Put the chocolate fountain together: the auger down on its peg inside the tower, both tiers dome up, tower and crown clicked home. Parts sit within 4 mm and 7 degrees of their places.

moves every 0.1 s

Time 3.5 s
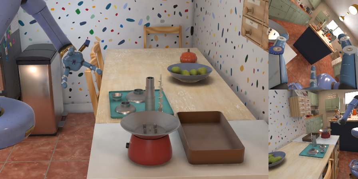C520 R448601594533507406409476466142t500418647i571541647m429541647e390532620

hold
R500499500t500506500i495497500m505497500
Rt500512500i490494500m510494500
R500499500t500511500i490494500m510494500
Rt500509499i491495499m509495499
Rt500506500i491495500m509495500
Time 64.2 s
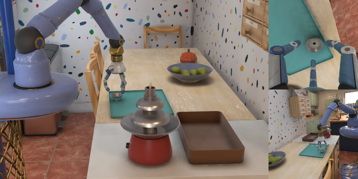C520 R479663715500600500447500585080t500452647i541524646m458524647e441540675

R500500500500522500500
R500500500500531500500
R500500499500537500500
R500500499500540500500e487503509
R500500500500540500500
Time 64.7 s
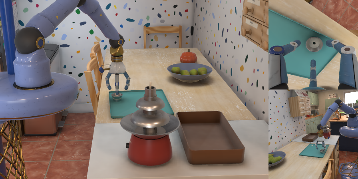C520 R479663715500600500509500600080t500452647i541524646m458524647e437541678

R500500500500534500500
R500499500500527499500
R500499500500515499500
hold
hold
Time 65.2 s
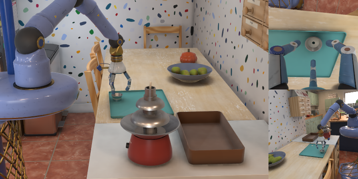C520 R479663715501600500541500591080t500452647i541524646m458524647e433542680

R498509500t500503500i498499500m503499499
R497517500t500505500i496498500m505498499
R498520501t500505500m504498500
R499518500t500505500i496497500m504497500
R499514499t500505500i496497500m504497500
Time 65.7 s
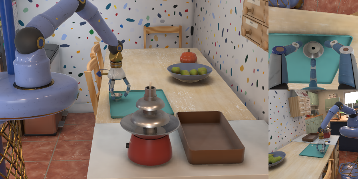C520 R478671716500600500540500592068t500458647i537521646m464521646e434547682

R500509500t500505500i496498500m504497500
R500506500t500505500i496498500m504498500
R500503500t500505500i496498500m504498500
Rt500505500i496498500m504498500
Rt500505500i496498500m504498500
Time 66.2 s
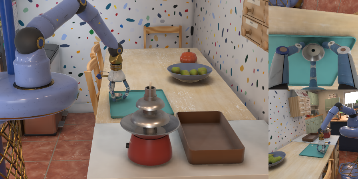C520 R478673716501600500540500592054t500466647i531518647m469518646e435550682

Rt500505500i496498500m504498500
Rt500505500i496498500m504498500
Rt500505500i496498500m504498500
Rt500505500i496497500m504498500
Rt500501500i500499500m500499500
Rt500511496i487492495m513492495
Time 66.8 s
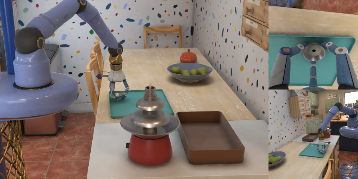C520 R478673716501600500540500592044t500472647i527516647m474516647e435550682

Rt500521490i474485487m525485487
Rt500528485i466480479m533481479
R500498500
R500488500t500525487i468480480
R500477499
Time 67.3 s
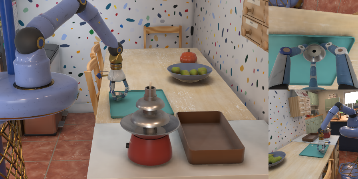C520 R478671716501600500540500592039t500475645i525516646m475514646e435548682

R502468492
R504464484
R508467470e499469483
R511472458e503470479
R512475452e506471475
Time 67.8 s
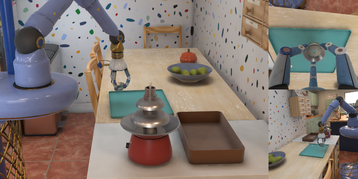C520 R481655704501600500540499592039t500475645i525516646m476514646e434532673

R512475450e506472473
R512475450499500501500
R512475451
R512475451
R512475451
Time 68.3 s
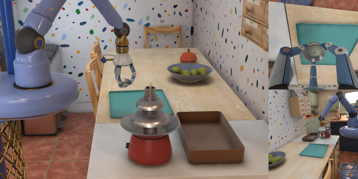C520 R487641677500600500540499592039t500475645i525516646m476514646e437517657

R512475451
R513475451
R512475451e498485476
R512476451
R512476451
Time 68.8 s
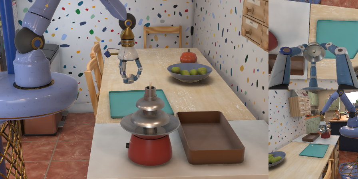C520 R494628651500600500540499592039t500475645i525516646m476514645e437508642

R512475450
R512475451
R512475452
R512475451
R512475451
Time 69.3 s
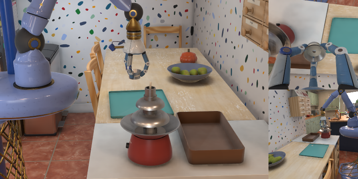C520 R501614624500600500540500592039t500475645i525516646m476514645e436502628

R512475452t500524488m533482480e501498486
R512476452
R512476451
R512476451
R512475452
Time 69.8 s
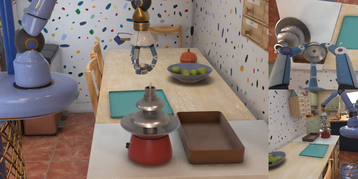C520 R507601598500600500540500592039t500475645i525515646m476515645e438502620

R512475452499501500500
R511477452
R511480455
R509492464e516509490
R506504474
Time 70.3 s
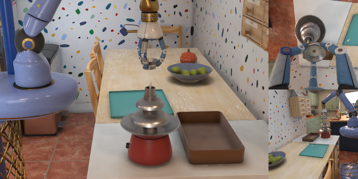C520 R513590574500600500541500591039t500475645i525515646m476515645e445505612

R503510487
R501511494
R500508499
R500505500
R500503500
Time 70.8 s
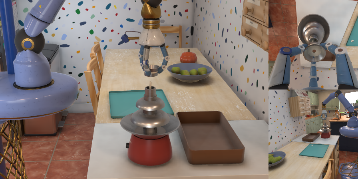C520 R514595570500600500541500591039t500475645i525515646m476515645e448507611

R500501500
hold
hold
hold
R499508499501500500500
R498516498502500501500
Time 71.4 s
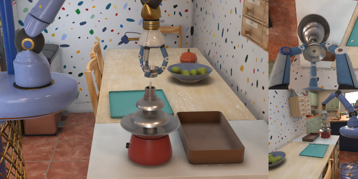C520 R514597570500600500541500591039t500475645i525515646m476515645e449508610

R498520498502500501500
R499521499i467480479
R499520500
R500517500
R500512500
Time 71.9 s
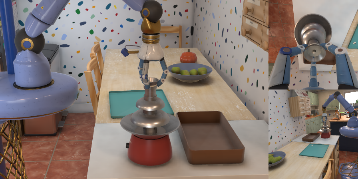C520 R514607570499600502541499591039t500475645i525515646m476515645e452511609

R499509500
R499506500
R500505500
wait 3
R500502501t500520492i472483484m528485485
R500499500t500517493i475485486m524486487
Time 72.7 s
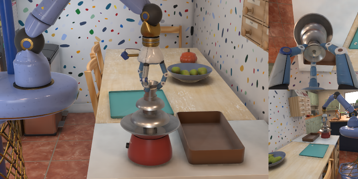C520 R514609569499600502541499591039t500475645i525515646m476515645e453511609

R499498500t500515494i477486488m522488489
R499497500t500514495i479488490m520489491
Rt500513495i480488490m519490491
Rt500512495i481489491m518491492
Rt500512496
Ri482490492m517491493
Rt500511496
Ri483490492
R500498500t500508497i487492494m513494495
R500499500t500503499i495497499m504498499
R499500500t500499500i500501500m499500500
Rt500499500i501501500m499501500
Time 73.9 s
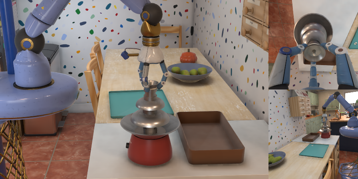C520 R514609569499600502541499591043t500473646i527516647m474515646e453511609

Rt500498500i501501500m499501500
R500496500t500498500i502501500m499501500
R500491500t500493500i505502500m496502500
R500488500t500488500i510505500m489506500
R500485500t500482500i516508499m483509499e496497504
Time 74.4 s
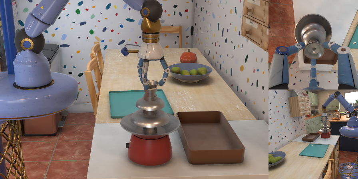C520 R514605569499600502541499591062t500462647i535520647m466520647e452510609

R499476501t500482500i517509499m481510499
R497468502500500499500t500482500i516509500m485509500
R493470502497500494500t500483500i514508500m487508500
R489478504495500488500t500483500i514508500m487508500
R486484506494500484500t500483500i514509500m486508500
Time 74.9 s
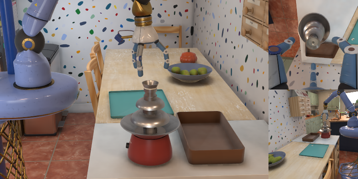C520 R511592571512599497540498591119t500433647i559534647m442534647e440502611

R483486506493500483500t500483500i514509500m485508500
R483486506493500483500t500490501
R483486506493500484500t500493500
R486489505494500486500t500497499i501500500
R489491505495500488500t500499499
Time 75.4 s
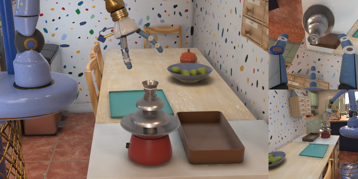C520 R503585573541590485540497592142t500418647i571541647m429541647e411493608

R493494504497500492500
R495496502498500496500
R498498501499500498500
R499499500
hold
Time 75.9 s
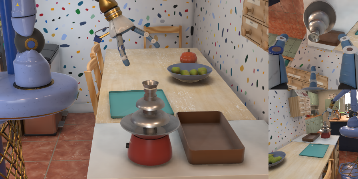C520 R501583574547587483539497592142t500418646i571541647m429541647e402493605

R500500500500500500500
hold
hold
hold
hold
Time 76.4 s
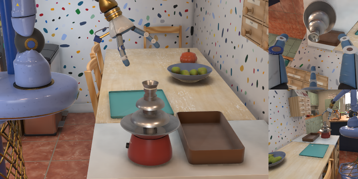C520 R501583574547587483539497592142t500418646i571541647m429541647e402493605

hold
hold
hold
hold
hold
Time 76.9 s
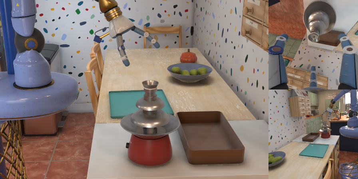C520 R501583574547587483539497592142t500418646i571541647m429541647e402493605

done
